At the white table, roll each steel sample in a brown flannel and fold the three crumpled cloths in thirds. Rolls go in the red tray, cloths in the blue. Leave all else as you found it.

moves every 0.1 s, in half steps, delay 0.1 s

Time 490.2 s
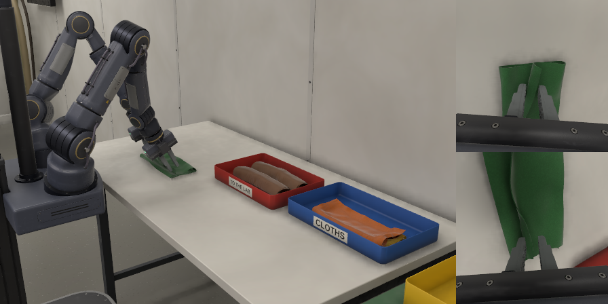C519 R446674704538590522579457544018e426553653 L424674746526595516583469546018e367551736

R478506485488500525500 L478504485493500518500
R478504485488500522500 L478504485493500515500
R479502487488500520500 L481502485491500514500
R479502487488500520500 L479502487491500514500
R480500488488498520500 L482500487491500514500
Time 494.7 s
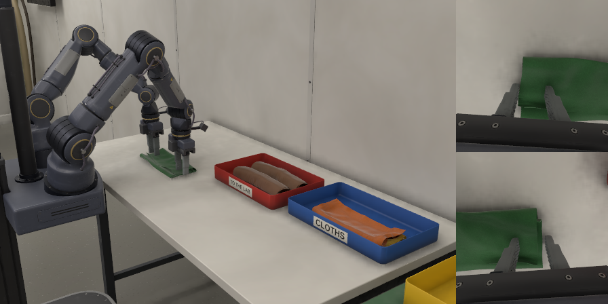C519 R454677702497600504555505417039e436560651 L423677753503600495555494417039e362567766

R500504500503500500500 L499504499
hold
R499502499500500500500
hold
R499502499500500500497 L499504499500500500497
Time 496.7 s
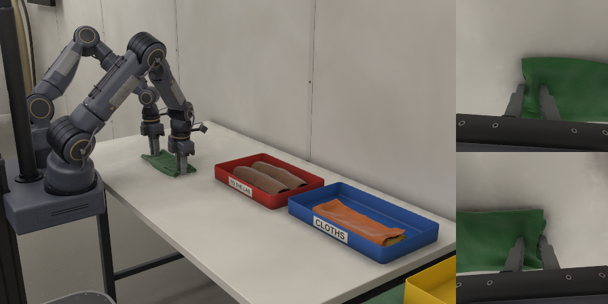C519 R453678704496600507555508417020e437561651 L424678751505600493555492417020e363568767

R494502503504500502497 L503502492496500498497
R496502504506500503500 L503502492494500497500
R494502506506500503497 L503502492493500496497
R493502507
R493502507501500501497 L500502494499500499497
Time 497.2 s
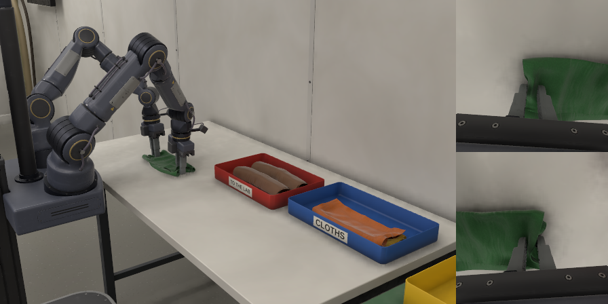C519 R453678705494599510555512417015e438562649 L425678750507599489555487417015e362569768

hold
R496502501501500501497 L500502497500500500497
hold
R499502499500500500497 L500502497500500500497
hold
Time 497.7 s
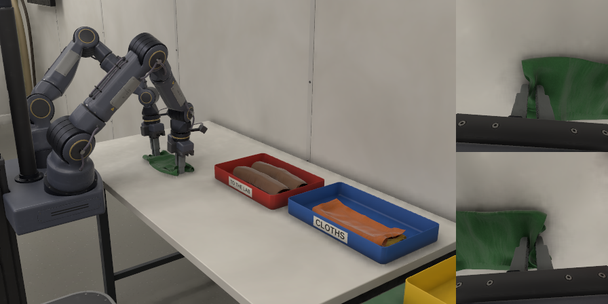C519 R452678706493599511555513418009e438562649 L425678749507599489555487417007e362569768

R499502499 L499502499500500500497
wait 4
L499502499500500500507
hold
R499498499499500499500 L499500499501500501500
R500494497494502497500 L497494500506500503500
R500488497493502496500 L497488500507500504500
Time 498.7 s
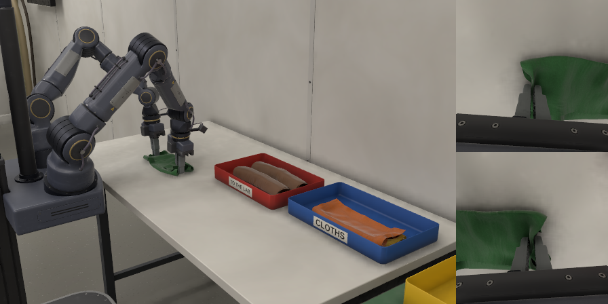C519 R452678706493599510555512418008e438562650 L425678749507599489555487417004e362569768

R499482499493500496497 L497482500507500504500e502494493
R499478499493500496500 L499478501507500504500
R500474500492500494500 L499474501507500504500
R501468499493500493500 L499470501508500506500
R500464500492500494507 L499466501508500506500
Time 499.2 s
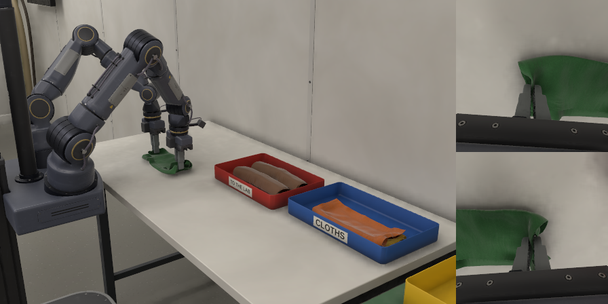C519 R452673706497600504555505417005e434559652 L425673750503600496555495417004e363566765

R500474500494500497507 L497472500507500504500
R500488500
hold
hold
hold
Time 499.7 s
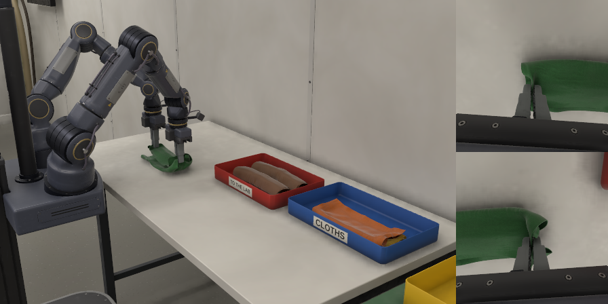C519 R452668706500600500555500417004e431557652 L425668750500600500555500417004e363564762

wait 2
R500514494504500502500 L500514494
R502530493506500503500 L500528492
R503536492507500504500 L499532490
R502530493508500506500 L499526493
R500524494508500506500 L497518494
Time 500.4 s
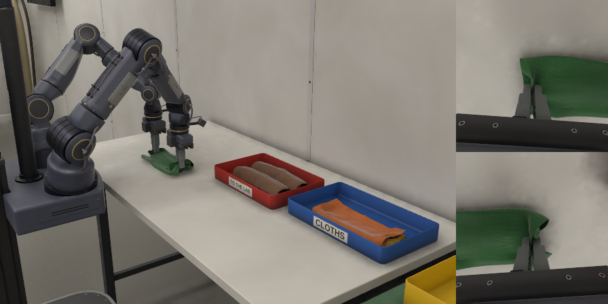C519 R453674705497600504555505417004e434559652 L425674749500600500555500417004e365565762

R500516497507500504500 L499510496500500500514
L499504499
R499502499503500500500 L497500503500500500528
L494498506
R497502497 L493496507499500499540
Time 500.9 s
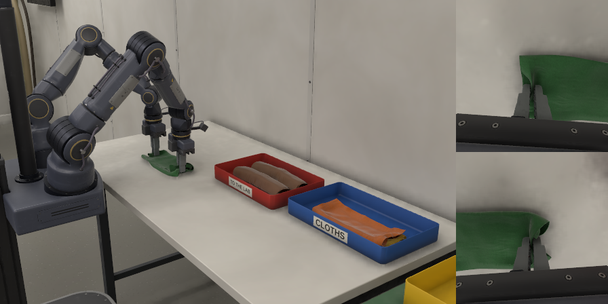C519 R453677705495600509555510417004e437561650 L425676749500600500555500417013e367567763

L491496508
L493496510
L494498506
hold
L499496499
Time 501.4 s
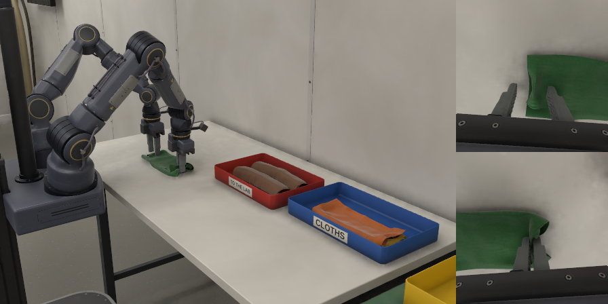C519 R453677705495599509555510417004e437561649 L423675751500600499555499417046e364566764

L500490500499500499500
L501484499497500497500
L500478500496500496500
L500470497
L500468497496500498500
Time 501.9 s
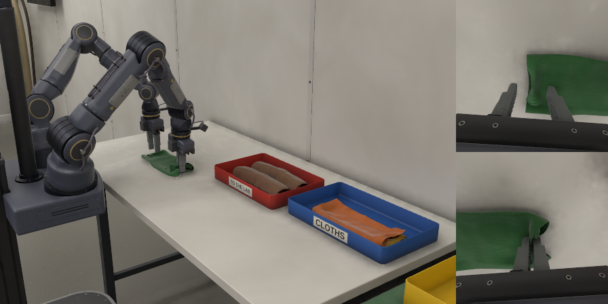C519 R453677705495599509555510417004e437561649 L423672751502600497555496417046e362565764

L500478497
hold
hold
hold
L503510494
L507522490
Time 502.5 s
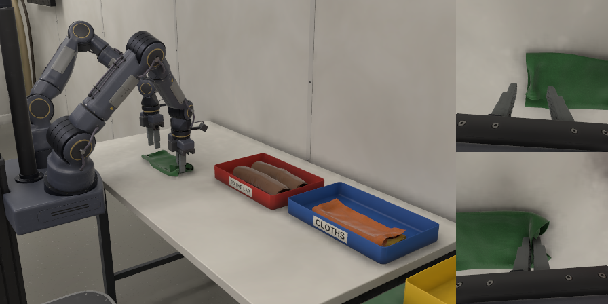C519 R453677705495599509555510417004e437561649 L424668751503600496555495417046e360563764

L510526487
L507524490
L503520492
L503518494e511514506
L502516496e510514507
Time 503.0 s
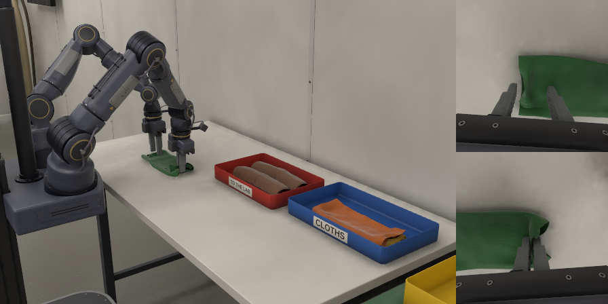C519 R453677705495599509555510417004e437561649 L426674748503600496555495417046e365566764

L499516499
L499514499
L499512499
hold
hold
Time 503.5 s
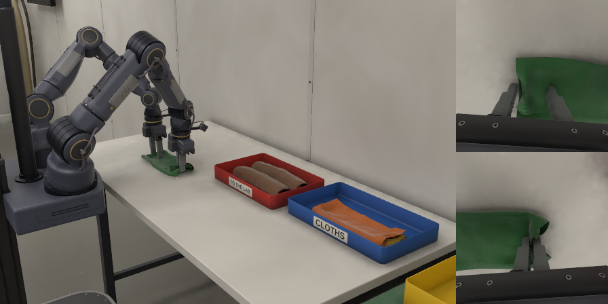C519 R453677705495599509555510417004e437561649 L426678748503600496555495417046e366569765

L499506499500500500495
hold
hold
L499504499499500499500
L499504499499500499496
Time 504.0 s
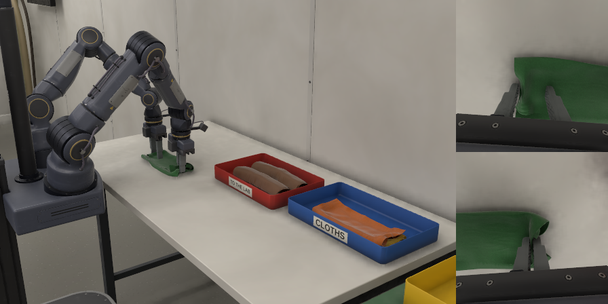C519 R453677705495599509555510417004e437561649 L426678748503600496555495417041e367569765

hold
R499502499 L502504496500500500495
L502504493499500499500
L502504493499500499495
hold
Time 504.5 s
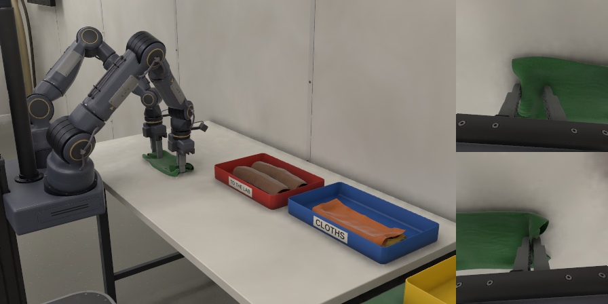C519 R453677705495599509555510417004e437561650 L427678747504600495555494417029e367569765

L500504494
L500504494497500500497
hold
L499504499500500500500
hold
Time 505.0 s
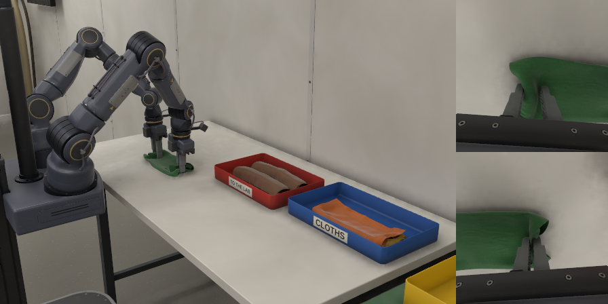C519 R453677705495599509555510417004e437561650 L427678747504600494555493417025e367569765

hold
R499498499500500500500 L499498499
L499498499500500500503
R499500499 L499500499
hold
hold
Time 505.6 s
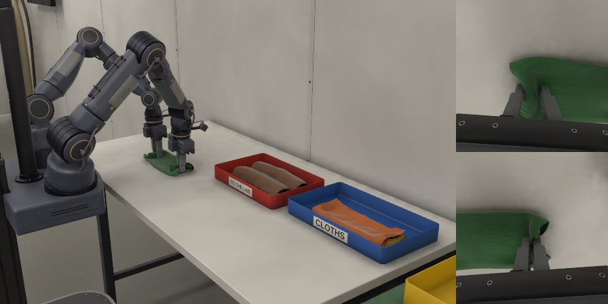C519 R453676705495599509555510417004e437561649 L427678747504600495555493417026e367569765

hold
L499500499500500500497
L499500499500500500495
L499502499
L499506499
L499506496499500499495
L500506494497500500495
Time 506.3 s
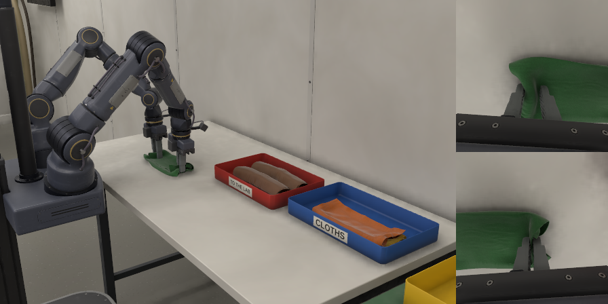C519 R453676705495599509555510417004e437561649 L427678747504600494555493417024e367569765

L500506494497500500495
L502506493496500498500
L502506493496500496495
L504506490493500496500
L504506490494500497496
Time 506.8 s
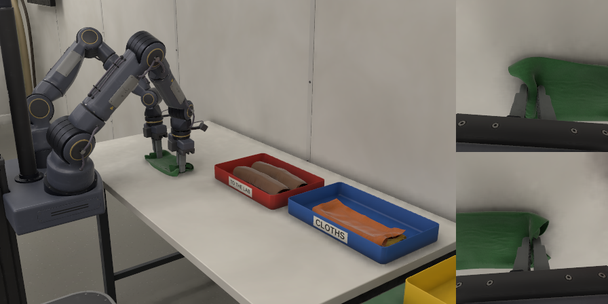C519 R453676705495599509555510417004e437561649 L428678746506599492555490417014e366569766

hold
L503506492499500499497
hold
L503506492499500499497
L502506493
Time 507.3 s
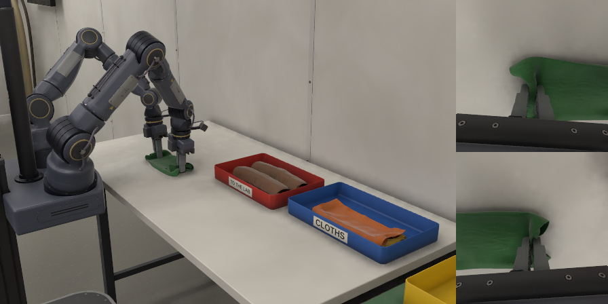C519 R453676705495599509555510417004e437561649 L428678745507599490555488417011e366570766

L499506496500500500497
hold
hold
hold
R499496499499500499500 L497500500501500501500
R499492499497500497500 L497492500504500504506
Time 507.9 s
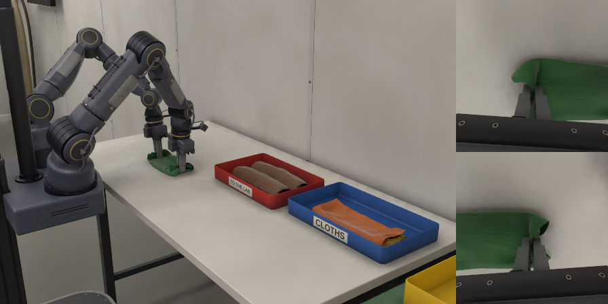C519 R453676705495599509555510417004e437561649 L429678744507599490555487417005e366570766

R499486499494500497500 L497482500507500504500
R499480499494500497500 L499474499507500504500
R501474499494500494500 L499470499508500506500
R504470499494500494500 L501466499508500506500
R506460500493500496500 L506458500510500504500
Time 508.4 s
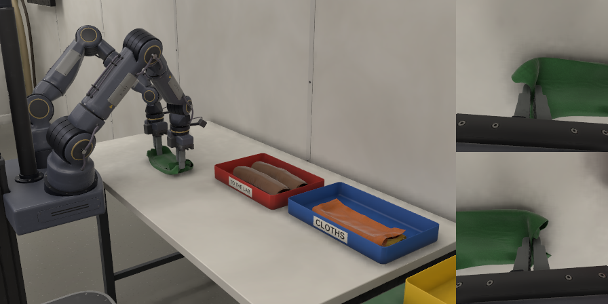C519 R453673705498600505555505417004e434558650 L428674744503600495555494417005e366567763

R507460499493500496500 L506458500507500504500
R504474499 L503472500506500503500
R501490499
hold
L499500499
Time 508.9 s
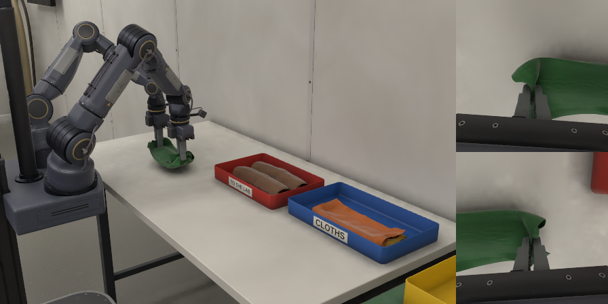C519 R455665705501600501555500417004e431556649 L430666744500600500555500417005e366563759

hold
hold
hold
L499500499
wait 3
R511482500 L508482500
R523464503 L518464502
R531456504 L527454502
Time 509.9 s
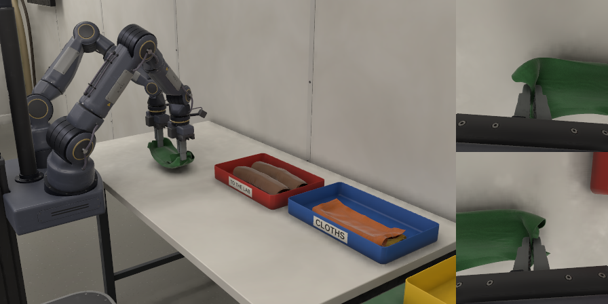C519 R455665705501600501555500417004e431555649 L430665744500600500556500417005e366563759

R532460502 L530458499
R538460502 L535460499
R541462499 L537464498
R545464498 L541464497
R548466498 L545464495e528518495
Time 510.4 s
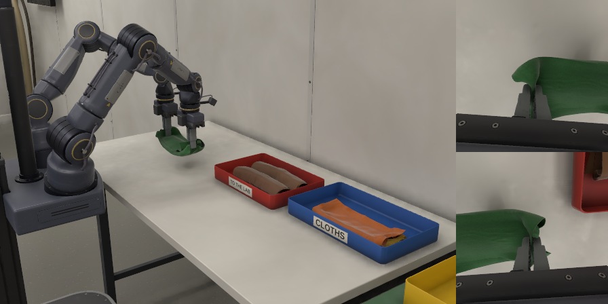C519 R465654706500600501555500417004e431555646 L439655745500600500556500417005e369563757

R552466497 L551466495
R555468494 L554468496
R562468490 L560468490
R565470487 L564472489
R570472486 L571472487
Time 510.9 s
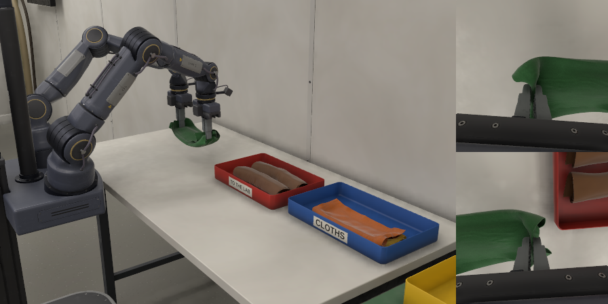C519 R479645705500600501555501417004e435558646 L453646743500600500556500417005e377568753

R564476486 L568476487
R543484490 L543484492
L513494496
L497496500
hold
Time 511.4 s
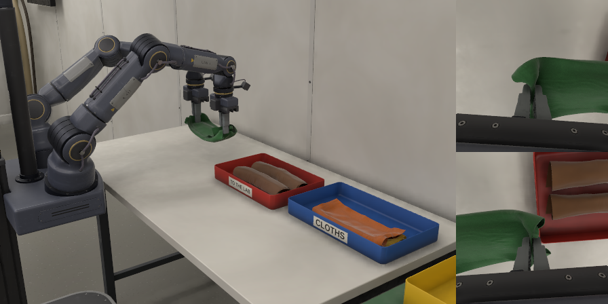C519 R493641702500600501555501417004e439562647 L466641741500600500555500417005e388575747

hold
hold
hold
B500498500
B500493500
B500486500
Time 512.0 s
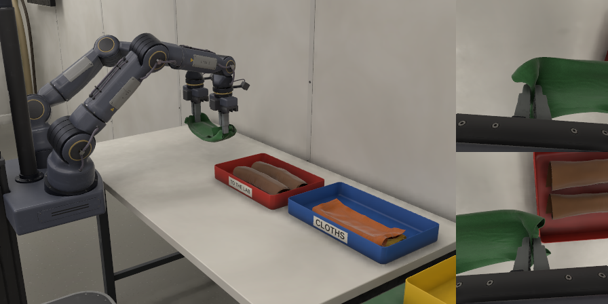C519 R493641702501600501555500417004e439562647 L467641741500600500555500417005e388575746

B500478500
B500471500
B500464500
B500458500
B500453500
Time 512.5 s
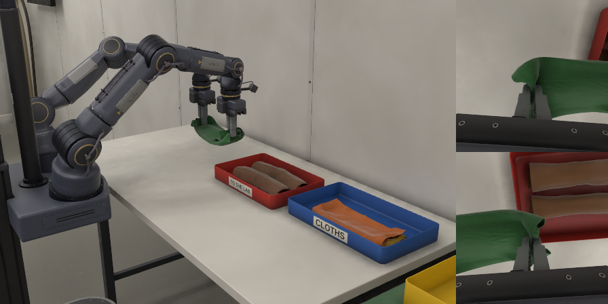C519 R500641690501600501555500417004e446562636 L474641729500600500555500417005e395575736

B500448500
B501442501
B501437501
B500434500
B500430500
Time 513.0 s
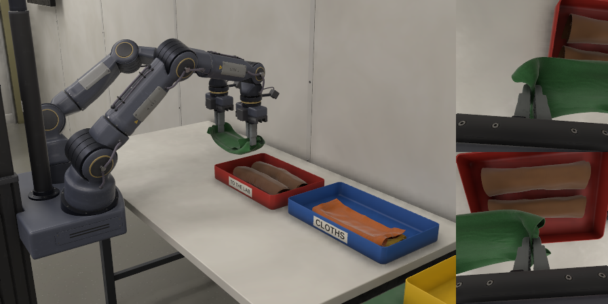C519 R517641666501600501556500417004e462562613 L491641705500600500556500417005e411575713

B500427500
B500426500
B500424500
B501425500
R499498499 B501426500
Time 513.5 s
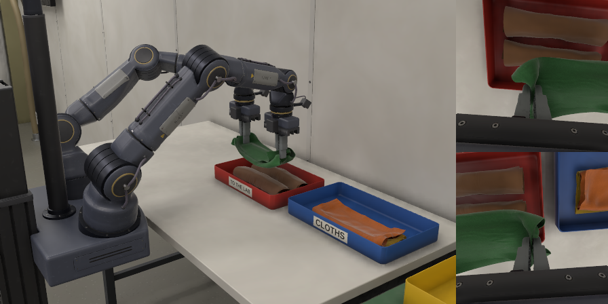C519 R538641633501600501556500417004e483562581 L512641672500600500556500417005e431575681

B500425500
B500428500
B500430500
B500434500
B500437501
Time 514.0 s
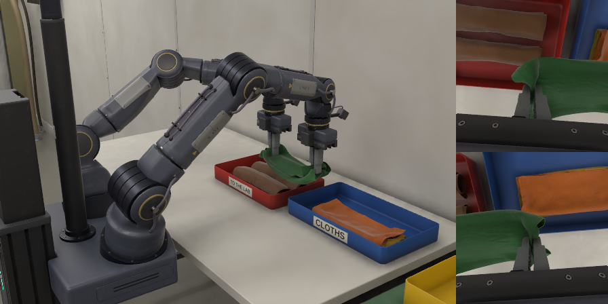C519 R559641602501600501555500417004e504562549 L533641641500600500556500417005e452574649

B500443500
B500447500
B500452500
B501460500
B501465500
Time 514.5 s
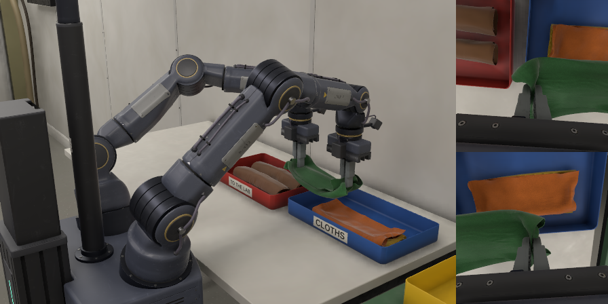C519 R574641578500600501556501417004e520562525 L548641617500600501556500417005e469575624

B500472500
B500479500
B500486500
hold
hold
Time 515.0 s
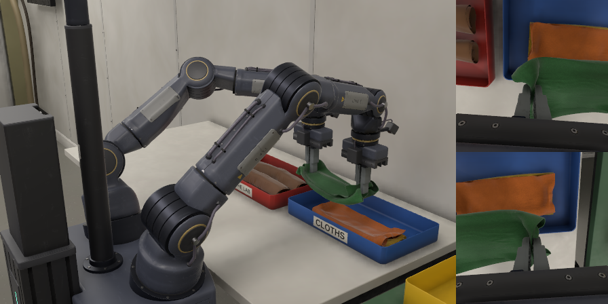C519 R581641569501600501556501417004e528562513 L555641607500600501556500417005e476574613

hold
hold
hold
hold
hold
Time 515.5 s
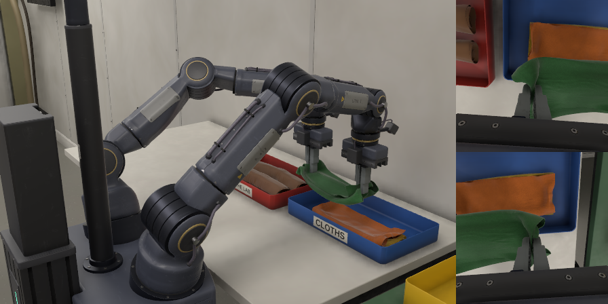C519 R581641569501600501556500417004e528562513 L555641608500600500556500417005e476575613

R517510503501500499500 L518508505501500499500
R537520509503500494500 L538520508503500494500
R546528511503500494500 L545528509504500493500
R541526511503500494500 L542526509504500493500
R534528506503500494500 L537526509503500494500
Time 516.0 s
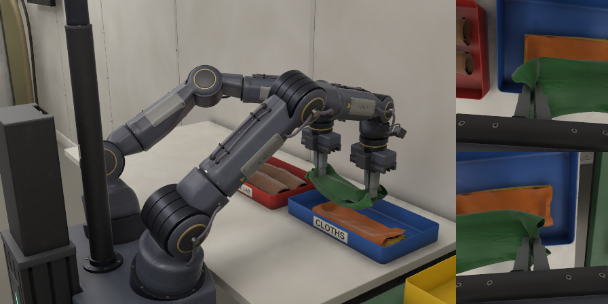C519 R588645571503600503556500417004e531566516 L562646609503600502556500417005e481580611

R530530505504500493500 L531528506503500494500
R524530505504500493500 L524530505504500493500
R518532505503500494500 L517530503504500493500
R513534502503500494500 L511534503504500496500
R507538502 L508538503503500497500
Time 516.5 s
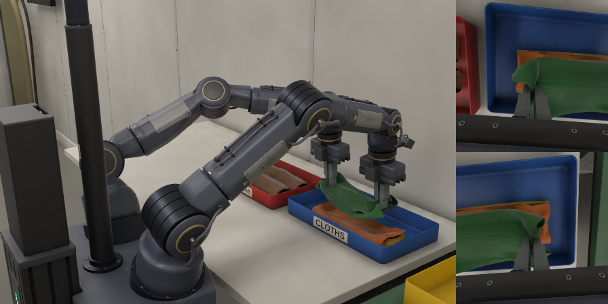C519 R595654572508600506556500417004e535572518 L570653611508600505556500417005e486587608

R504540502502500496500 L506540500502502496500
R504540502502500496500 L503540500502500496500
R503536500502500496500 L501538501503500497500
R500534500503500497500 L501534501503500497500
R500530500 L499530501
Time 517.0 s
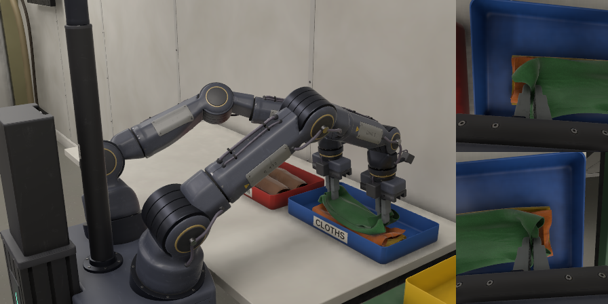C519 R597664573511599507556500417004e537575519 L572664611511599507555500417005e488591608

R499526499 L497526500
R499522499 L497522500
R497520500 L497520500
R497516500 L496516501
R497512500 L496514501
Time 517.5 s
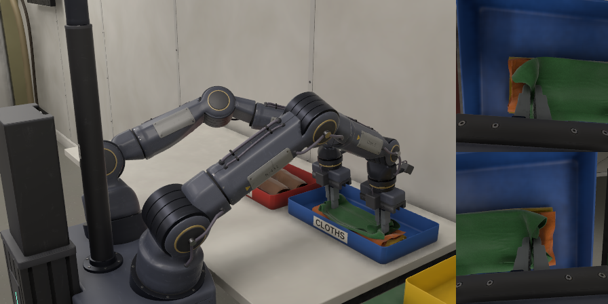C519 R597671573511599508556500417004e539578519 L572671611511599508555500417005e488593609

R499506499 L497506500
hold
hold
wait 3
R496498501
L496498501
